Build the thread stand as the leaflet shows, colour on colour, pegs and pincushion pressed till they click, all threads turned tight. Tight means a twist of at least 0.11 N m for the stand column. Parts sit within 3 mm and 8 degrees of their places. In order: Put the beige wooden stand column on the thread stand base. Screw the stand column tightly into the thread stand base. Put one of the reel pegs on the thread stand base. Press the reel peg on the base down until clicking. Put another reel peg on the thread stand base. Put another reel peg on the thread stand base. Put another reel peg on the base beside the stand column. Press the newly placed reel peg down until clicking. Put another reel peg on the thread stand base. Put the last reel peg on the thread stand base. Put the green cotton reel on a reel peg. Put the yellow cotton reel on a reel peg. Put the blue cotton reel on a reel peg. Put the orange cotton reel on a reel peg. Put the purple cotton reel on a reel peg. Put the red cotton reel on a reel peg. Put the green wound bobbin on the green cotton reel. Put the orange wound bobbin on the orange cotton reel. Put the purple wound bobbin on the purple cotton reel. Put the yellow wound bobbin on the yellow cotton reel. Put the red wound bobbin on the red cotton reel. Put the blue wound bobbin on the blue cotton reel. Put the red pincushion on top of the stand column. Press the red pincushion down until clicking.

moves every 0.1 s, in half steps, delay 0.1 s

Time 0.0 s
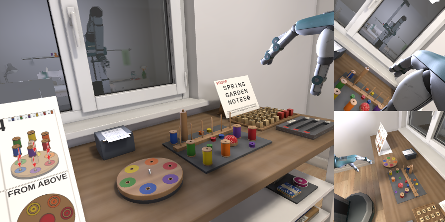C515 R560511349474588541461452579096t515488623i521606624m504606625e574395333

hold
B505500500
B518500500
B534500500
B546500500
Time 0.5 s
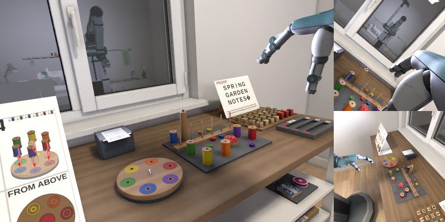C515 R558510352474587541461452578096t515488623i521606624m504606625e573395336

B551500500
B547500501
B536500501
B519500500
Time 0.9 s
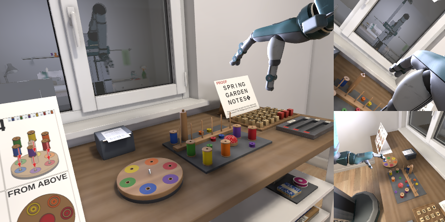C515 R549511371474588540461452579096t515488623i521606624m504606625e564395353

hold
hold
hold
hold
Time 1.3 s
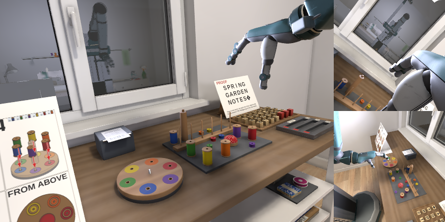C515 R548511373474588541461452578096t515488623i521606624m504606625e561395357

hold
Rm500497500
Ri498500500m500480498
Ri496500500m500453483
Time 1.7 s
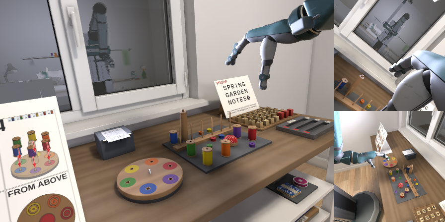C515 R548511373474588541461452578096t515488623i521606624m504604625e561395357

Ri495500500m502445459
Rm502462454
Ri498500500m502485468
hold
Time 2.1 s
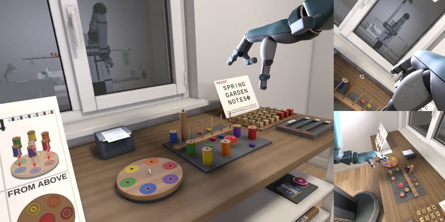C515 R548511373474588541461452578072t515488623i516604624m506545582e561395357

hold
R491500517t500502501i499498501
R480502537498500498500t500512501i500489501
R464506558494498496500i500488501
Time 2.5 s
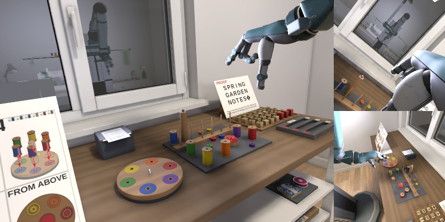C515 R546511376474588540461452579070t515489623i515603624m506543575e562395357

R451512575488498493500t500512501i500488500
R443522585485498491500t500507499i500488500
R443530587483496489500t500506499i500487500
R443538585481496487500t500509499i500488500
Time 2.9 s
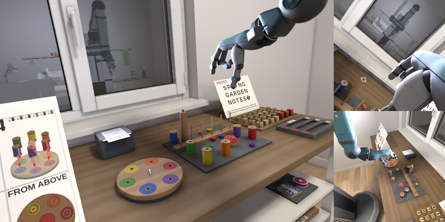C515 R536515391479592532457461582047t515503625i515586625m506543575e562390355

R443542583481496487500t500511500i500495500
R443544583481496487500t500511500i500496500
R443548583481496487500t500502500i500495500m500500499
R445550581481498487500t500511499i501484498m500500497
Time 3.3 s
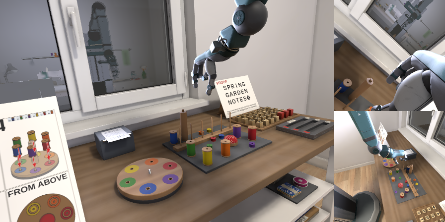C515 R524525408488597519452478585030t515515625i515577625m506543575e560394356

R445552579479498487500t500503500i500499500m500500499
R449552575481498487500t500506499i500497499
R456550565485496489500t500498500i499507501m500500502
R471546544489498491500m500500501
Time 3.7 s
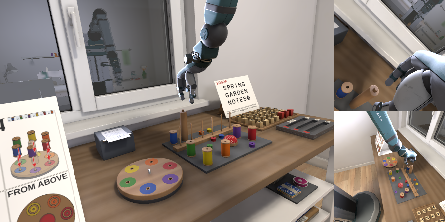C515 R513536424497600504449495586021t515521624i516570625m506543573e557407360

R485536523
R496520508498500500500
R500508502500500500500
hold
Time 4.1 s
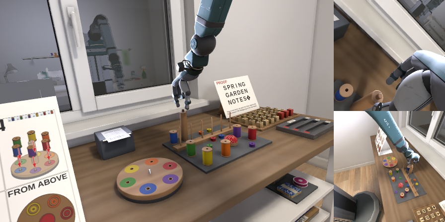C515 R510542428500600499448501586026t515518624i515575626m506543574e555418362

hold
R502516500
R502532500
R502540500
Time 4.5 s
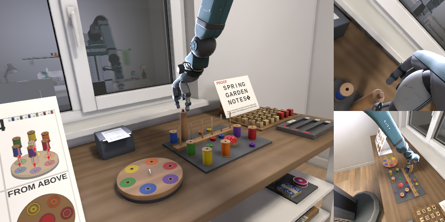C515 R510544428500600500448500586026t515518624i515575626m506543574e555419362

R502534500
R502520498
R500506500
hold
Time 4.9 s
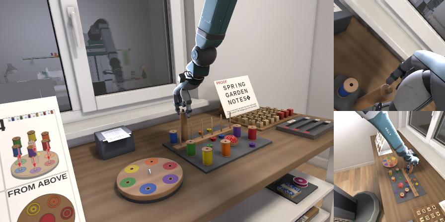C515 R511550429500600500448500586026t515518624i515575626m506543574e555425363

hold
Rt500505500i500494500
hold
Rt500505500i500494499
Rt500504500i500494499
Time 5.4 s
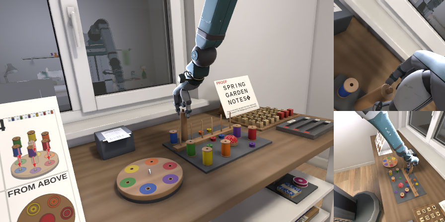C515 R511550429500600500448500586021t515521624i515571626m506543574e555425363

Rt500503500i500495500
Rt500503500
Rt500504500i500496500
Ri500495500
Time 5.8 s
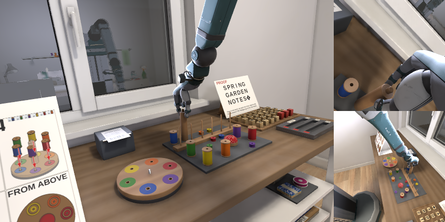C515 R511550429500600500448500586014t515525624i515565625m506543574e555425363

Rt500502499i500497499
Rt500508498i501491497m500500498
Rt501515496i502486495m500500497
Rt502518495i503484494m500500497
R500496500i503484495m500500497
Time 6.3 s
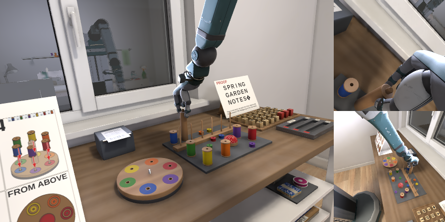C515 R511550429500600500448500586011t515527624i515562625m506543573e555426363

R500486500t502518495m500500497
R500474500i502483494m500500497
R500466500m500500497
R500462500t502518495i503482494m500500497
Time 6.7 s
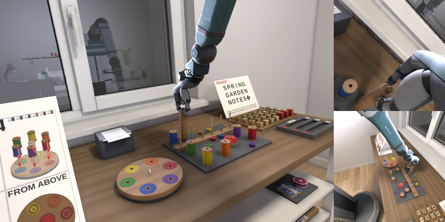C515 R511548429500600500448500586010t515528624i516563625m506544569e555423362

R496456498m500500497
R493448492500498500500m500500497
R474440472500494500500
R457442449500488500500m500501498
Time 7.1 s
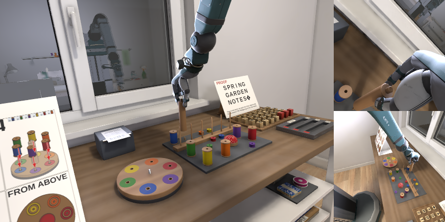C515 R510538428500600500448500585011t515527624i516562625m507544565e555414361

R444464428500484500500
R441488414500482500500
R442506408498482500500
R444514406498482500500
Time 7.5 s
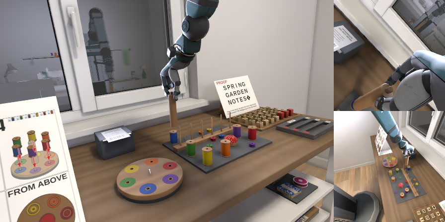C515 R500531414500600501439499579011t515528624i516562625m507545563e550405354

R448522403498482500500
R452524401500482500500
R458526399500482500500
R460526399500482500500
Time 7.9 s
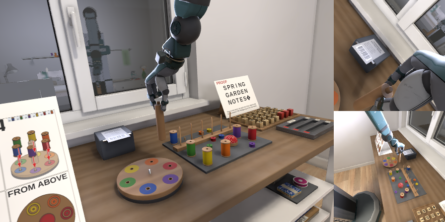C515 R489535395500600500429500571011t515528624i516562625m507545563e542404347

R466524402500482500500
R473522410500484500500
R482516429500488500500
R489510451498492500500
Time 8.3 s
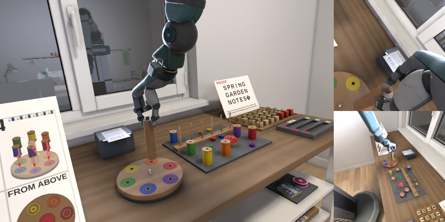C515 R483540375500600500421500561011t515528624i516562625m507545563e535406340

R496506474
hold
hold
hold
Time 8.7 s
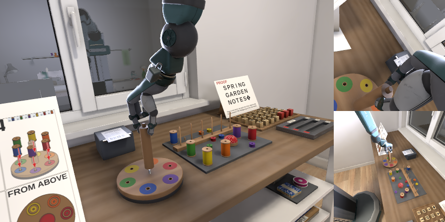C515 R481541368500600500419500558011t515528624i516562625m507545563e532406337

R500502500
R500506502
R500510502
R500512504
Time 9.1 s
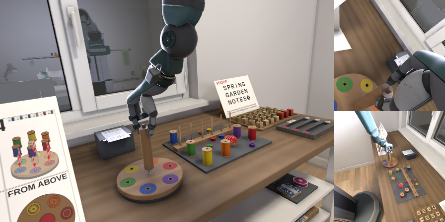C515 R481542368500600500419500558011t515528624i516562625m507545563e532407337

R500512502t503519495
R502510500
R502510498
R502510498
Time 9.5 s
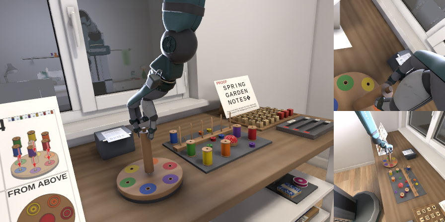C515 R481545369500600500419501558011t516528624i516563625m507545563e532409337

hold
R500500500
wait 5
Rt501517495i502483494
Rt501507498i501493498m500500501
Rt500496500i500504500m500500502
Rt498496500i502505500m500500503
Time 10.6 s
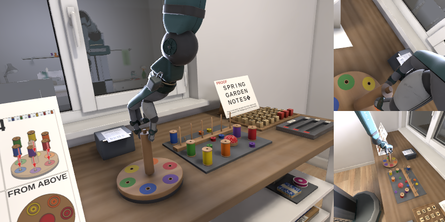C515 R482545368500600500419500558012t516527624i516563625m507545564e532410338

Rt492498500i507502500m500500503
Rt487502500i512498500
Rt486506500i513494500m500500502
Rt491508500i508493500
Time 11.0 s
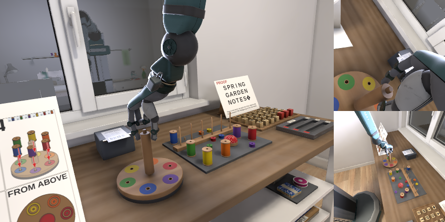C515 R481546368500600500419500558015t506525624i526565625m507545567e532410338

Rt501511500i501490499m500500502
Rt509514498i493486496
Rt513515497i491484494
Rt514509499i493487496
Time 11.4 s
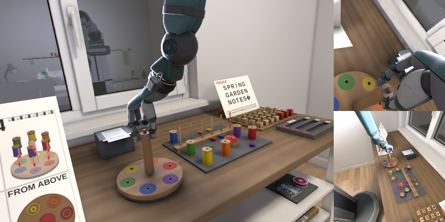C515 R481546368500600500419500558002t503534624i530557625m506545569e532410338

Rt514509499i493487495
Rt514510498m500500501
Rt513511497i492487494
Rt513512495i492487493
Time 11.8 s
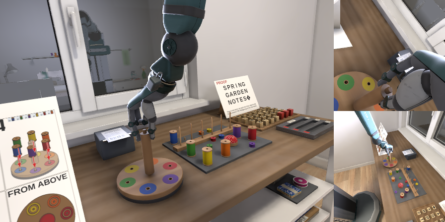C515 R481545369500600500419500558004t506533625i528558626m506545570e532410338

Rt513513495
Rt513515495i495485494
Rt511516495i496484494
Rt510517494
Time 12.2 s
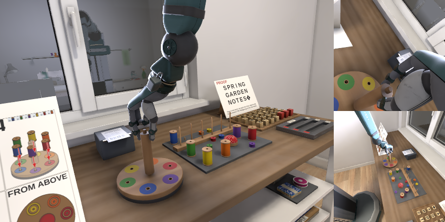C515 R481546369500600500419500558009t513529625i520562626m506545570e532410338

Rt504498500i496501500
Rt502496500i498504500
Rt501496500i500505500
Rt496498500i505503500
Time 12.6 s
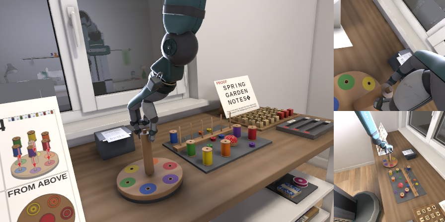C515 R482546368500600500419500558015t517525625i515565626m507545570e532410338

Rt489501500i512499500
Rt485505500i515495500
Rt487507500i512493500
Rt496509500i504491499
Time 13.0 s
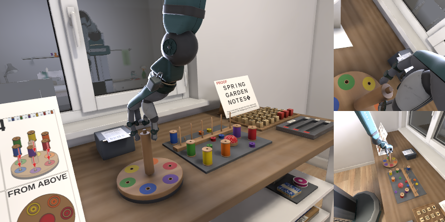C515 R481546368500600500419500558013t504526625i529564626m507545570e532410338

Rt505513499i495487497
Rt512516497i491484494
Rt513510498i492487495
Rt513509498
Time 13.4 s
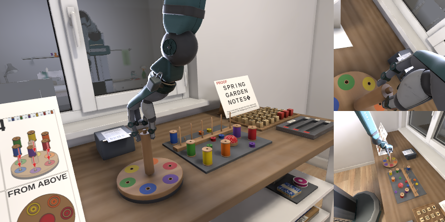C515 R481546368500600500419500558001t504535624i530557625m507545570e532410338

Rt513509498
Rt513511497i492487494
Rt514513496
Rt514514495i492486493
